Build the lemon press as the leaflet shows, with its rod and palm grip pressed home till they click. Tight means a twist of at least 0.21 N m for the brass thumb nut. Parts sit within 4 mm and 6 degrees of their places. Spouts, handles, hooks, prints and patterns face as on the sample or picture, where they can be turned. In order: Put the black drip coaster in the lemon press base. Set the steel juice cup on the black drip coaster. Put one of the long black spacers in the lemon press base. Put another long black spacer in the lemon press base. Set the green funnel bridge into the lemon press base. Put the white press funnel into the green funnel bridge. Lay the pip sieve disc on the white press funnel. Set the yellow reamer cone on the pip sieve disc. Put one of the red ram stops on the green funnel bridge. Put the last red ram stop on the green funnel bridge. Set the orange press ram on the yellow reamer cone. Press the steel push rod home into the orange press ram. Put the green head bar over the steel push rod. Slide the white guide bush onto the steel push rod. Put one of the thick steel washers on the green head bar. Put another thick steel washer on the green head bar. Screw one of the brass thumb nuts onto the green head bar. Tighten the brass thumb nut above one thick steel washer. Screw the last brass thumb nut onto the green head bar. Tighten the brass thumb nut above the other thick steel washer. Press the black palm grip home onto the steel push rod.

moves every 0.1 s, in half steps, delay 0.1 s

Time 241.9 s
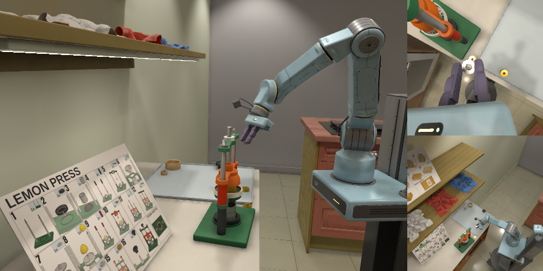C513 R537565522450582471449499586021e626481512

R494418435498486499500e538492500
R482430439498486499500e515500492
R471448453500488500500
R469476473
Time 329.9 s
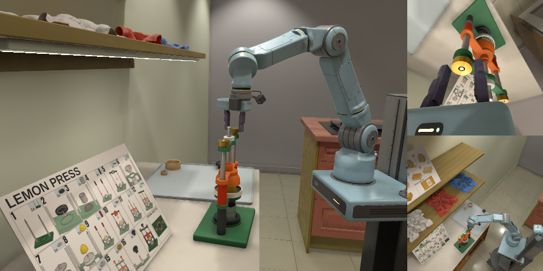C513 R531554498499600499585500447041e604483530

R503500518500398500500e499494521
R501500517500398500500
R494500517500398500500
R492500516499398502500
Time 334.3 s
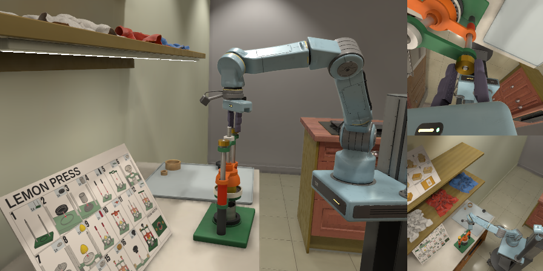C513 R526554505500600500461500592029e607498499

R504502501500556500500
R502502501500540500500
R502502501500536500500
R502502501500536500500
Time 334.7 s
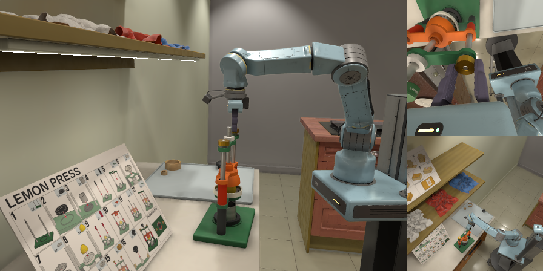C513 R528554505500600500510500600029e609502493

R502502501500536500500
R500502500500530500500
R500502500500522500500
R498502499500518500500
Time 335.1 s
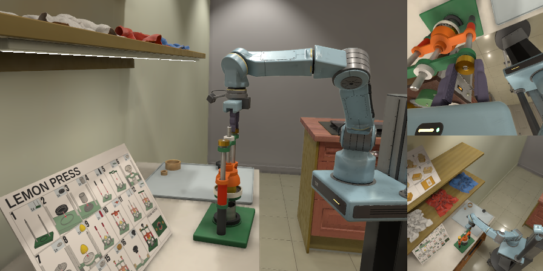C513 R528554505500600500535500594029e609505490

R498502499500516500500
R497502501500516500500e496518488
R497502501500516500500
R497502501500510500500e496516488
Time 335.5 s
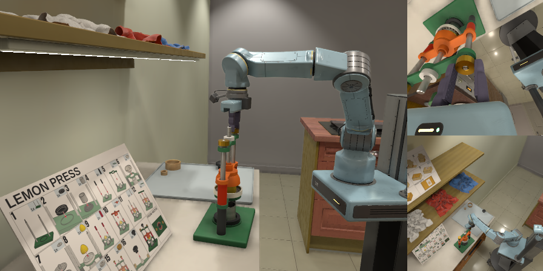C513 R529554504500600500547500588029e609508488

R497502501500504500500
hold
hold
R501502504500500500512
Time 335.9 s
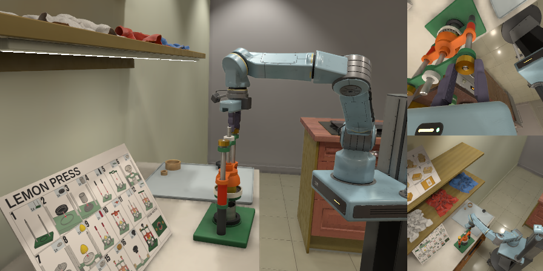C513 R529554504500600500552500586029e609510487

R502502507500496500500
R500502506500478500500
R496500505500456500500
R488500504500426500500
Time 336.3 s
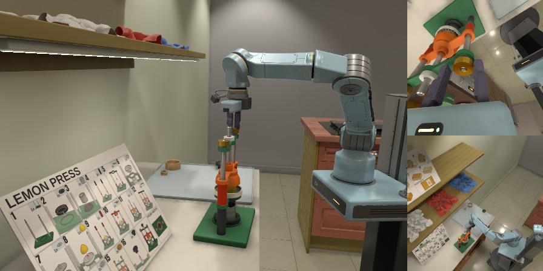C513 R529554505500600500546500589041e609508487

R484500503501404503500
R483500501501392503500
R483500494500392500500
R482498492500392500500
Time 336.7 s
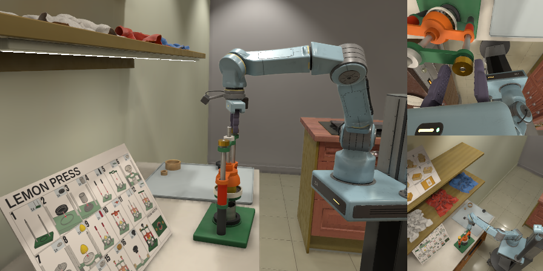C513 R527554506499600500491500600041e608501496

R485498489500390500500
R490500486500392500500
R492500485499394502500
R495498484499390502500
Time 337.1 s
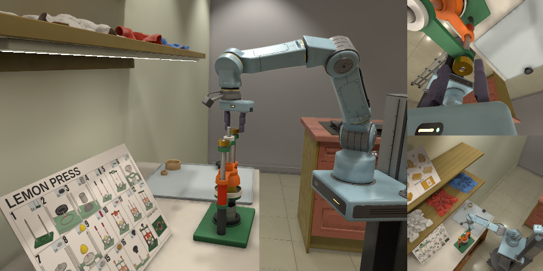C513 R523554504500600500420499560041e604495505

R499500483502390501500
R502500482502392501500
R504500480500392500500e498490520
R509500484500394500500
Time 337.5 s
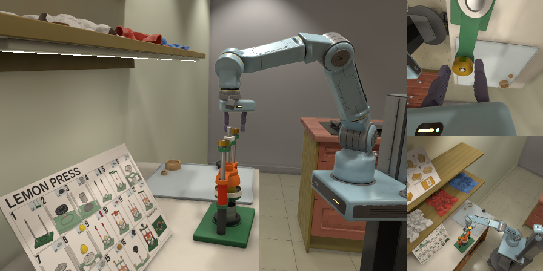C513 R522554500499600500405499470041e603491512

R513500487500394500500
R516498490500392500500
R517500493501390503500
R516500495501392503500
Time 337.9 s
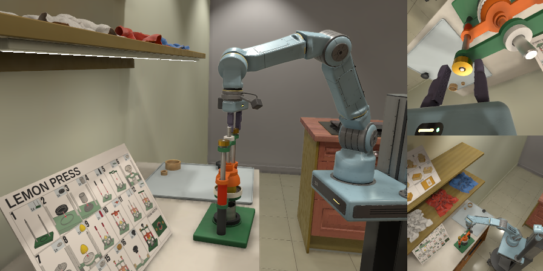C513 R525554497499600500457499410041e603488518

R519500500500394500500
R517500506500394500500
R516500508502392501500
R516500509502390501500
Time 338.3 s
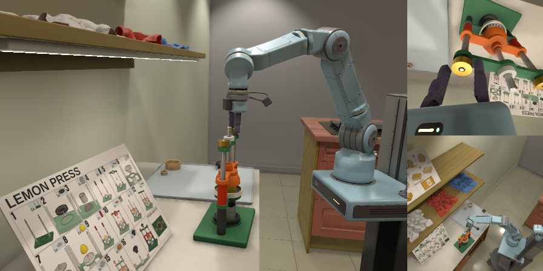C513 R529554497499600499537500407041e604485525

R513500513500394500500e505490525
R510500516500394500500
R505500516500396500500
R503500518499396502500
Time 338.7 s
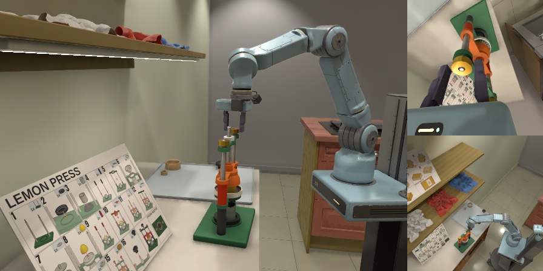C513 R532554499500600500593500464041e604483531

R500500519499396502500
R497500516500398500500
R491500514500402500500
R490500511500414500500
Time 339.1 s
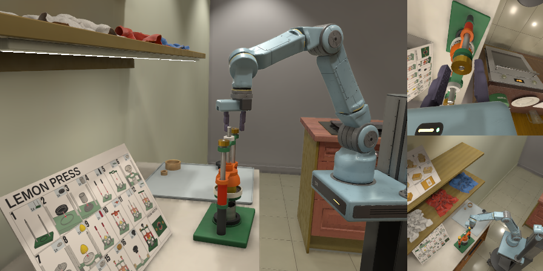C513 R532554503500600500591501541041e603481537

R492500510500436500500
R496500505500462500500
R497500501500484500500
R500500500
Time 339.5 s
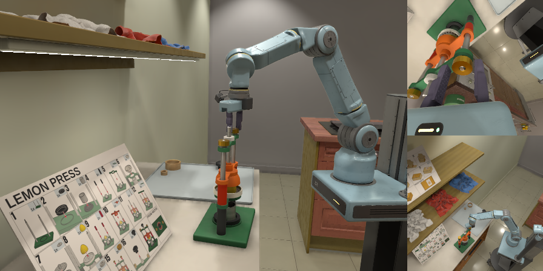C513 R530554505500600500560500580041e601482540

hold
R500500500500502500484
R497500497
R493500496
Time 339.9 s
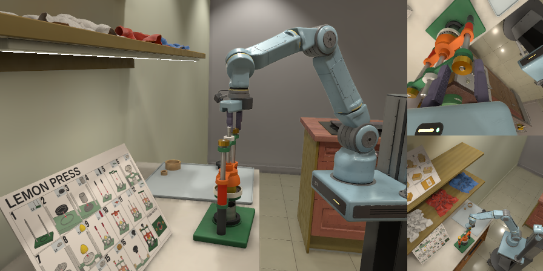C513 R530554505500600500559500581040e601482540

R494500498
R497500501
R500500500500512500500
R501500498500534500493
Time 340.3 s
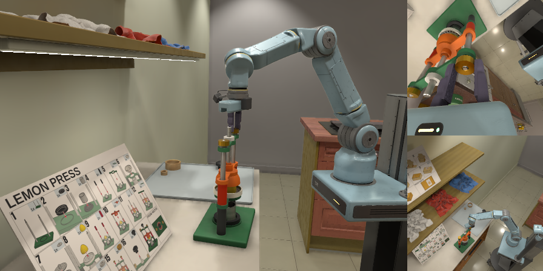C513 R529554504500600500559500581029e600483540

R503500497500560500504
R504500493500586500500
R503500490500600500500e514498471
R501500490500604500500
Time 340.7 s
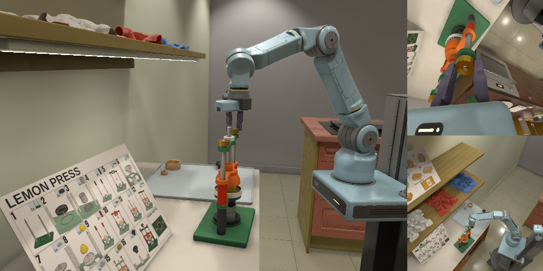C513 R530554503500600499587501549029e601482538

R497500489500606500500
R496500488501606498500
R493500489501604498500
R490500491500606500500
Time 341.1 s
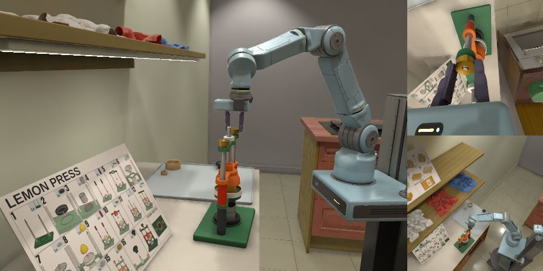C513 R530554500499600499596501472029e604483531

R488500492500610500500
R487500496498608499500
R484500497498610499500
R484500499499610497500e499516466
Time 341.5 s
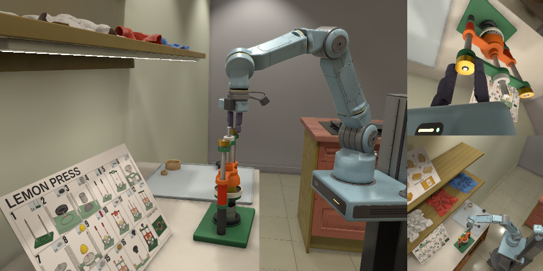C513 R529554498499600500554500416029e604484526

R484500503499608497500
R485502506500608500500
R485502508500608500500
R486502510500610500500
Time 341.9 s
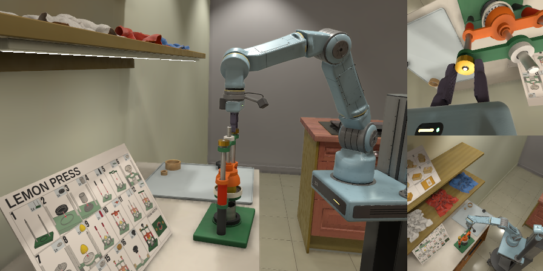C513 R526554498499600500465499406029e604488519

R489502513500610500500
R491502514500610500500
R493502515500608500500e503518465
R497502516498610499500e504520463
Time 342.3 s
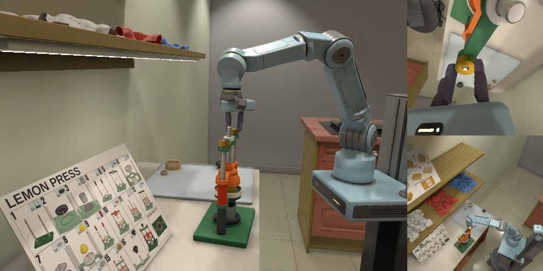C513 R524554500499600500411499454029e604490513

R499502515499610497500
R501502515501608498500
R504502514501610498500
R506502513500610500500
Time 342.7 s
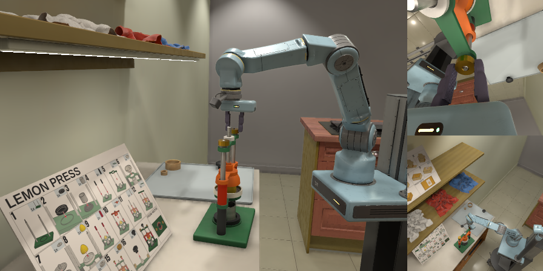C513 R524554503499600500406499534029e605495505

R508502509500608500500
R510502508500610500500
R509502505500610500500
R500500500500500500500
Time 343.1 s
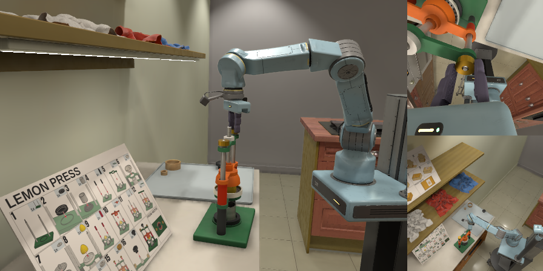C513 R526554505500600500471500596029e608500497

R496500499
hold
R498498499
hold
